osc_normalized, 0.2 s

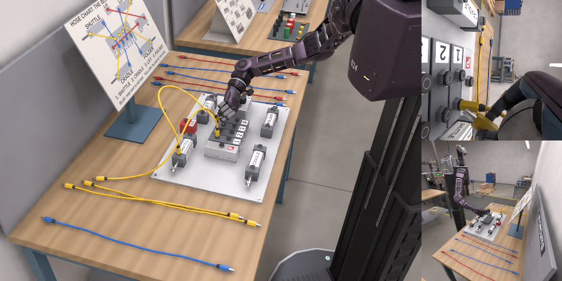R 386 -356 973, 74 9 -67, 0 99 13, 3, tips 13 28 104, 13 49 104, 6 38 53, -8 37 46, -18 35 42. Base. Camera 656 779 1839, -16 -75 -64, -98 21 -1

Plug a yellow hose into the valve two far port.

[0.037, -0.011, -0.047, -0.051, -0.105, -0.012, 1.00, 0.000, 0.000, 0.000, 0.000, 0.000, 0.000, 0.000, 0.000, 0.000, 0.000, 0.000, 0.000, 0.000, 0.000, 0.000, 0.000, 0.000, 0.000]
